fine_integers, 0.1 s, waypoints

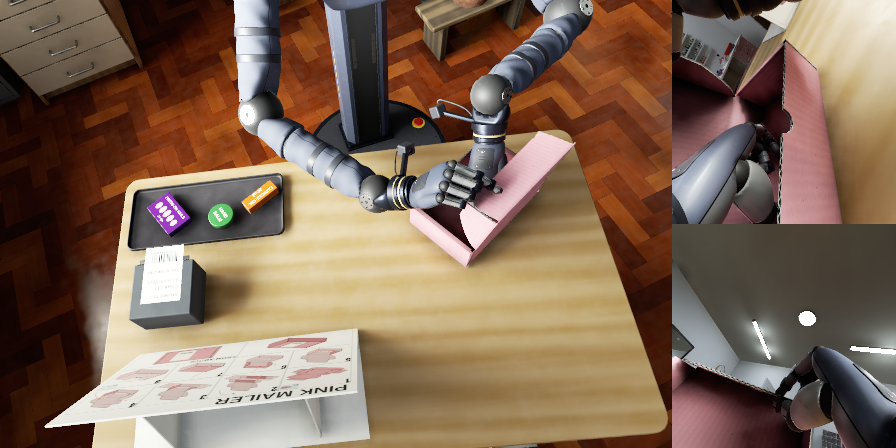R 654 15 199, 59 80 -7, 7 3 100, 0, tips 15 39 122, 17 51 123, 7 45 62, -10 43 56, -22 41 51. L 569 65 0, 16 20 -97, -82 57 -2, 29, tips 14 -16 107, 16 -78 108, 7 -43 75, -10 -40 66, -22 -39 59. Camera 1003 -280 943, -45 4 -89, 28 95 -10
65416,1463,19887,6776,19272,18254,0,1462,3901,12247,1714,5121,12348,662,4511,6222,-1006,4259,5586,-2199,4148,5078,56881,6503,15,-13407,25680,1494,2915,1413,-1642,10692,1585,-7787,10772,658,-4327,7477,-993,-4027,6614,-2153,-3886,5927

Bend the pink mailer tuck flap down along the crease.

65343,1178,20475,7617,20252,17613,0,1757,6128,11229,2200,2610,10944,659,4508,6220,-964,4135,5708,-2129,4148,5154,56796,6813,-2352,-13398,25779,1722,3328,1771,-1208,10996,1585,-7801,10913,564,-4346,7505,-995,-4030,6627,-2131,-3886,5928
